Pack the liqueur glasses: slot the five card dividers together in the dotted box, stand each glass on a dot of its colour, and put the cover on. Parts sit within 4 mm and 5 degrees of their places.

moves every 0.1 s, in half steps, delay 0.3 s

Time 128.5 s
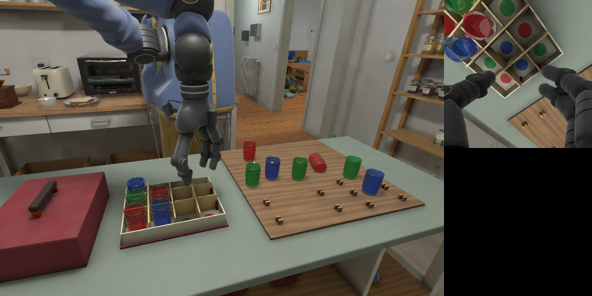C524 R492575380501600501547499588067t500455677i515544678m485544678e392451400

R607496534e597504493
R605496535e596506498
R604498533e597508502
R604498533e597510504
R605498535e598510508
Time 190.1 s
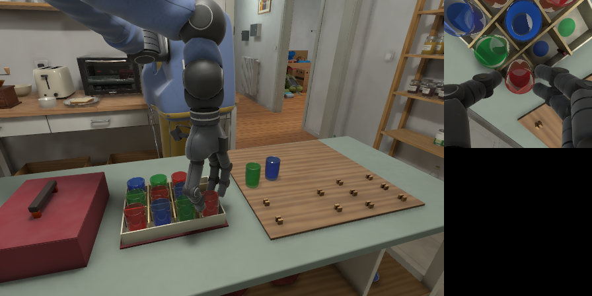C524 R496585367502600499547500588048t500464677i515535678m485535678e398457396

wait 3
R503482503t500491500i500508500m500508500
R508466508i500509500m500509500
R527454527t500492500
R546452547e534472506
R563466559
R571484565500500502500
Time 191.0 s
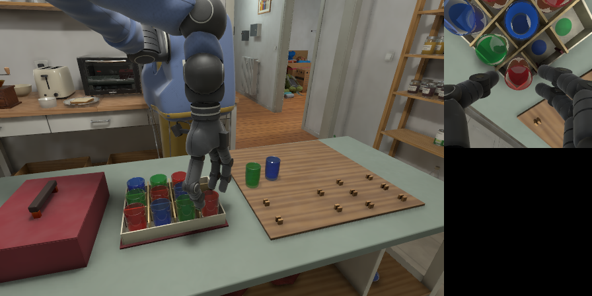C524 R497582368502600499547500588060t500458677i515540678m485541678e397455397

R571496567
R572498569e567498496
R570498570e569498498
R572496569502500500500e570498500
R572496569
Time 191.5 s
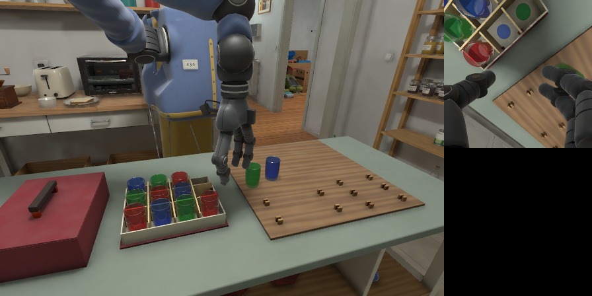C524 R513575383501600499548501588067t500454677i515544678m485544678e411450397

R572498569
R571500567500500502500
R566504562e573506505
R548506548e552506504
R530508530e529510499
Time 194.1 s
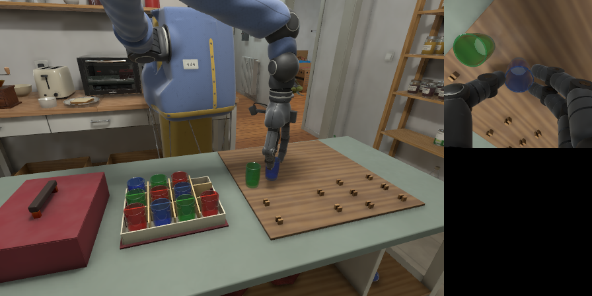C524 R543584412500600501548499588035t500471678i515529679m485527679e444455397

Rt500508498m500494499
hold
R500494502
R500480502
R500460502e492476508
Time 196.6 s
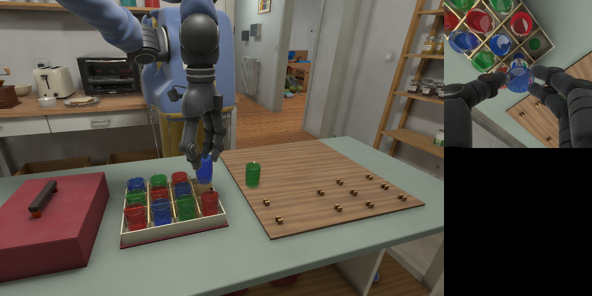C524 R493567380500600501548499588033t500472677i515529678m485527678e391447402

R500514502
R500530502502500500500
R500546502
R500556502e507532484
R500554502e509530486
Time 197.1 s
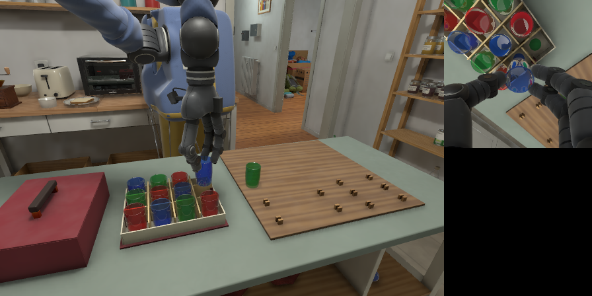C524 R492569380500600500548500588034t500472677i515529678m485527678e391447401

R501544504e505528486
R501530504t500510497i500491498m500493498
R500518502t500509498i500492498m500494498
R500506502t500507498i500493498m500495498
hold
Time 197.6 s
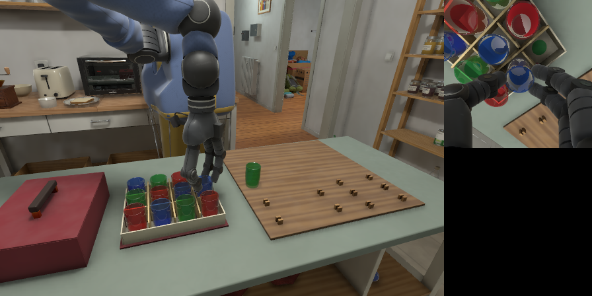C524 R492583380500600501548499588033t500472677i515529678m485527678e394455397

Rm500495499
hold
Rt500506498i500495498m500496499
R500500502t500502500i500498500m500499500
Rt500499500i500501500m500501500
Rt500498500i500502500m500502500
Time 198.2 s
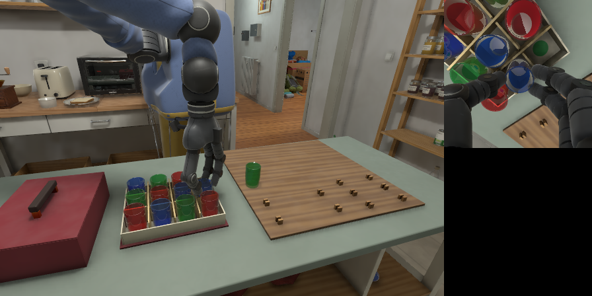C524 R492585380500600501548499588034t500472677i515529678m485527678e394456397

Rt500497500i500503500m500504500
Rt500496500i500504500m500505500
Rt500493500i500506500m500507500
Rt500495500i500504500
R503492503t500496500i500503500m500504500
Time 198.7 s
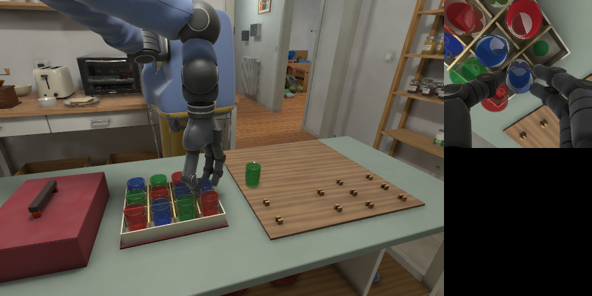C524 R492586380500600501548499588039t500469677i515531678m485530678e394457397

R503480505t500490500i500509500m500510500
R511466510i500509500
R529454520
R551452533e540472505
R568466545e560478500
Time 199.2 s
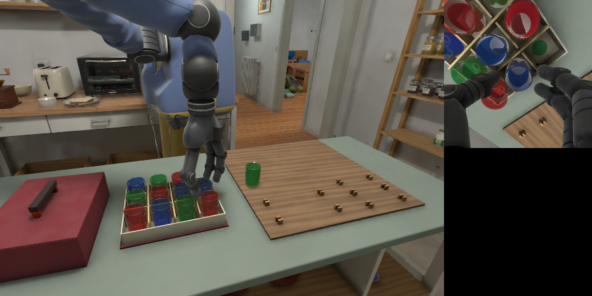C524 R493583381501600501548499588058t500459677i515539678m485539678e393456397

R578482551e570492494
R580494551e574498493
R578500551500500500500e575500495
R576502552e575504495
R569502547498500500500e569504496
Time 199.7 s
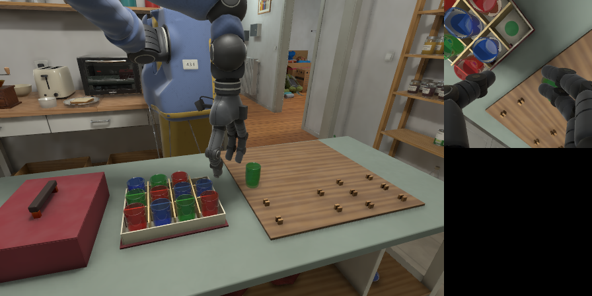C524 R509575391500600501548499588067t500454677i515544678m485544678e406450398

R549506534e549508497
R527508520
R510504508
hold
hold
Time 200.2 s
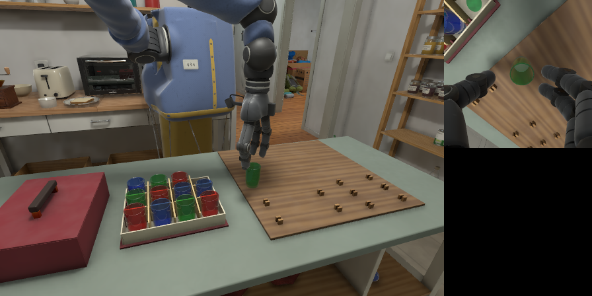C524 R526577401499600500548501588067t500454677i515544678m485544678e425449397

hold
R503514503500500498500t500506500i500494500m500494500
R502532501t500512500i500488500m500488500
R500534502t500512500i500488500m500488500
R502524501t500513500i500488500m500487500
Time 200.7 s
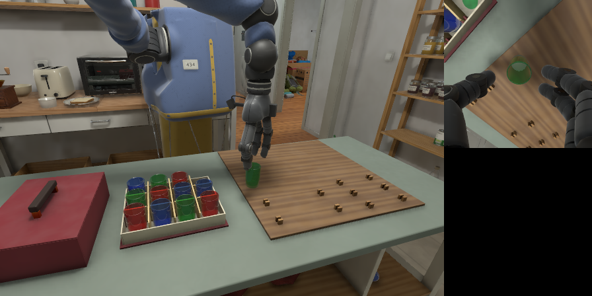C524 R527577402500600500548500588067t500454677i515544678m485544678e426450397

R501512504t500513500i500488500m500487500
R501502504t500508500i500492500m500492500
Rt500504498i500498499m500498499
Rt500507497i500496498m500496498
Rt500511496i500493497m500493497
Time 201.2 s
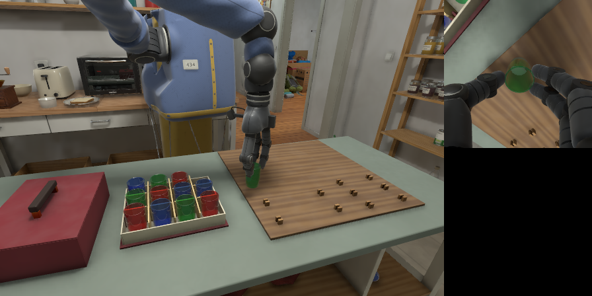C524 R527584402500600500548500588035t500470678i515529679m485528679e427455395

R500498502t500510497
Rt500510497i500492498m500492498
hold
R501494504
R500480502
R499460502e492478508
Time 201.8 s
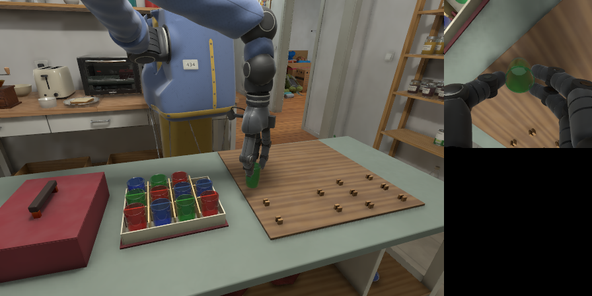C524 R527585402500600500548500588034t500471677i515528678m485528678e427455395

R490434500e479462515
R477416497e461456517
R449424492e434464518
R423446487e415478514
R407472481e406494510
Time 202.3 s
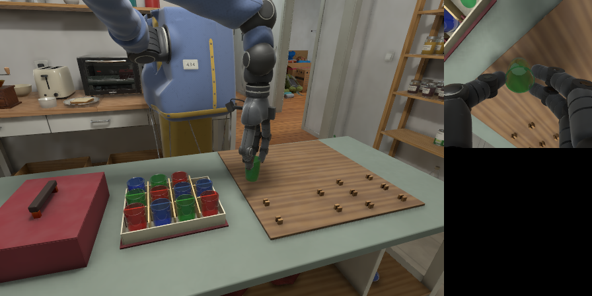C524 R526577402501600500548500588034t500472677i515528678m485527678e424450397

R401490480e405504508
R401500482e406510510
R408502483500500502500e413514512
R431504487e436514509
R457508494
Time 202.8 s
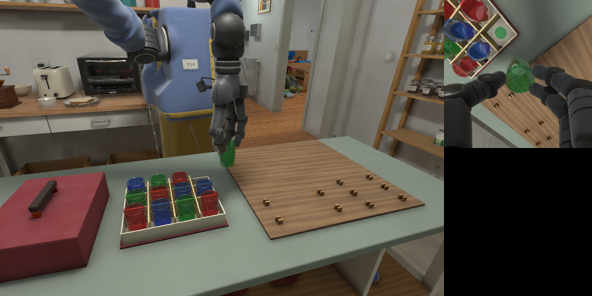C524 R505565397501600500548500588034t500472677i515528678m485527678e401444401

R484506500
hold
hold
R500512502500500502500
R500532500
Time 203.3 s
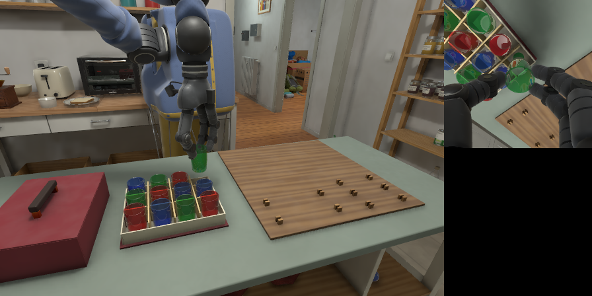C524 R488567394501600500548499588034t500472677i515528678m485527678e386447403

R502548500
R502556501e504534483
R501554504e503532485
R501544504e503528487
R501530504e500522490
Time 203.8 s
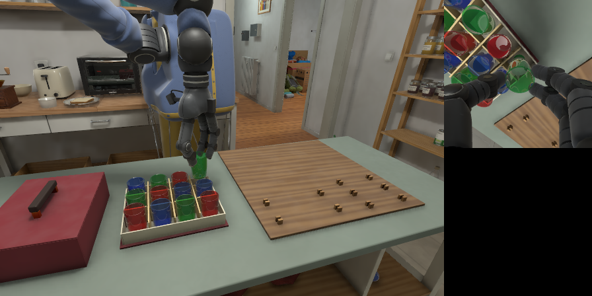C524 R488574393500600501548500588034t500472677i515528678m485527678e387450401

R500518502500500498500e497516495
hold
hold
hold
R503498503
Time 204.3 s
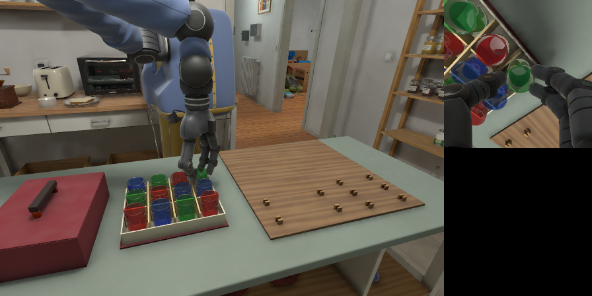C524 R489585393500600501548499588034t500472677i515528678m485527678e389456398

hold
hold
R500498502t500505499i500496499m500496499
Rt500499500i500499500m500499500
Rt500498500i500502500m500502500
Rt500497500i500503500m500503500
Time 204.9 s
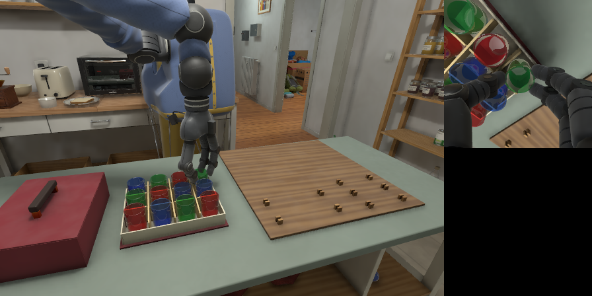C524 R489585394501600501548499588034t500472677i515528678m485527678e389456398

Rt500497500i500504500m500504500
Rt500494500i500506500m500507500
Ri500504500m500505500
R501494504t500501500i500499500m500499500
R501478504t500503500m500497500
R498456500m500497500
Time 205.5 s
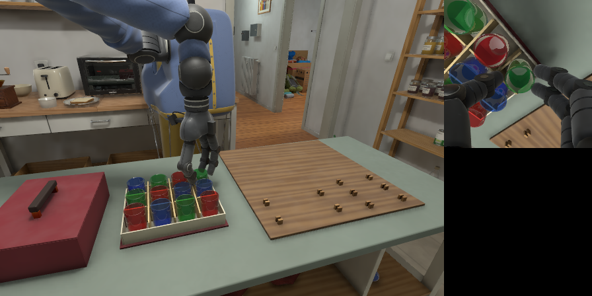C524 R489586393501600501548499588046t500465677i515534678m485533678e389456398

R489428496t500501500
R475412491500502500500e461462528
R448424479500510502500e442470532
R422448467500518502500e423492531
R408474460500526500500e414516527
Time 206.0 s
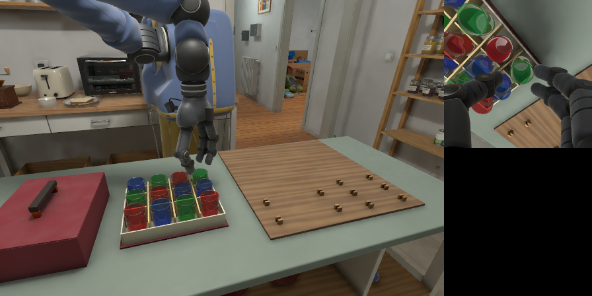C524 R487574393501600501548499588042t500467677i515532678m485532678e386452400

R405492457500530500500e416522526
R404500457500532502500e422526525
R404496459499532502500e424530526
R404496459499532502500e427528530
R404498459500530502500e431528531
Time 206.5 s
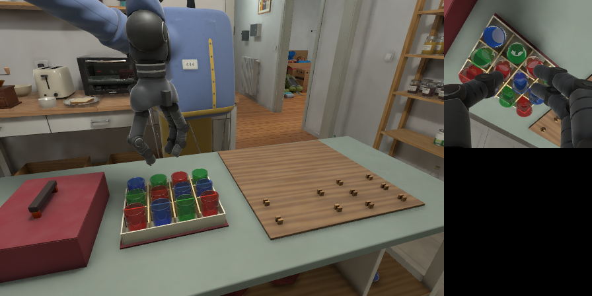C524 R464565382501600501565498576042t500467677i515532678m485532678e365451409

R404496459499530502500e437528529
R404496459499532502500e439530529
R402496458499532502500e445532527
R404498457499532502500e447528529
R406498459499532502500
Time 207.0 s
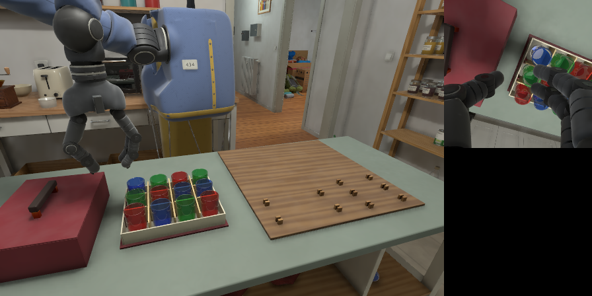C524 R438565370501600501585499553042t500467677i515532678m485531678e344458417

R413500461499528502500
R436504472499520502500
R459508483499510502500
R484504493499504502500
R498498500
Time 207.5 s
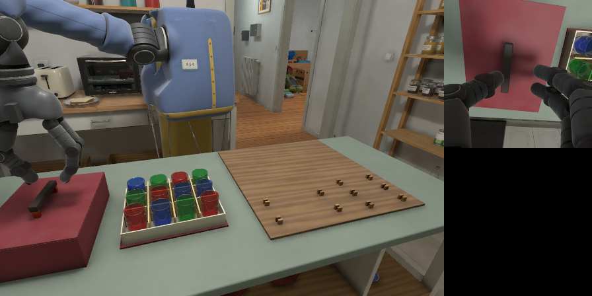C524 R412566358501600501596499528042t500467677i515532678m485531678e330466425

hold
hold
R501514506t500506500i500495500m500495500e501504498
R502530508500502500500e498510499
R501534506i500495500m500495500
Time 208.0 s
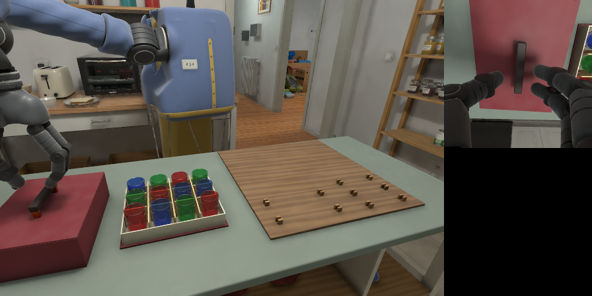C524 R409567357500600500597500524042t500467677i515532678m485531678e328468426

R503530503t500506500i500495500m500495500
R501522504t500505500i500495500m500495500
R501514504t500506500i500495500m500495500
Rt500506500i500495500m500495500
Rt500505500i500495500m500495500
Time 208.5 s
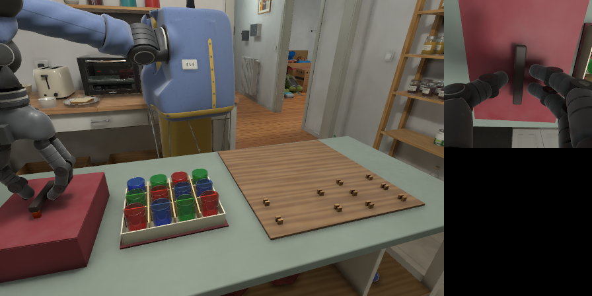C524 R409575357500600501597500524028t500475677i515525678m485525678e328470425

Rt500505500i500495500m500495500
Rt500505500i500495500m500495500
Rt500501500i500499500m500499500
R500498502t500508497i500495498m500494498
Rt500515493i500489495m500488495
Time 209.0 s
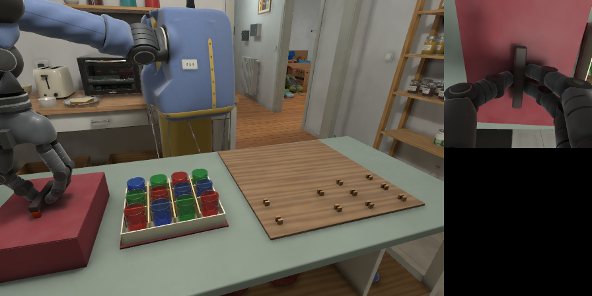C524 R409577357500600500597500524014t500482677i515519678m485519678e328471425

Rt500521489i500484493m500483492
Rt500520490m500484493
Ri500484494m500483493
Rt500520491m500484494
hold
R503494503
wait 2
R500494502
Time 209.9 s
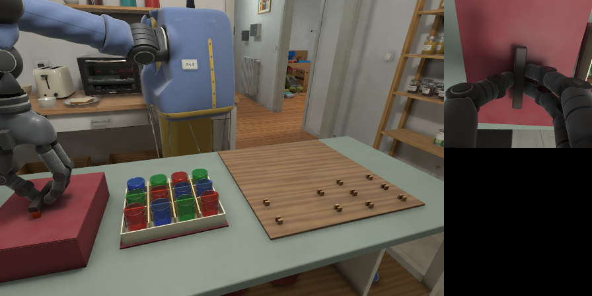C524 R409577357500600500597500524010t500485676i515517677m485517678e328471425

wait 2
R501478504
R503456503
R508426506e504470507
R514406507e514444509
R531414511500496500500e523442503
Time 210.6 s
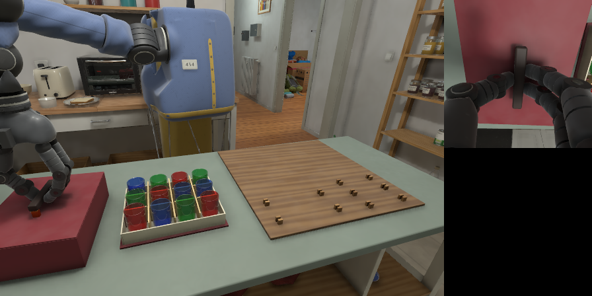C524 R409576357500600500597500524010t500485676i515517677m485517678e328471426

R544438514500490502500e531454493
R546464514500480502500e530468489
R544480512500468500500e526480488
R543490515500464500500e523486486
R545492516500464500500e525488486
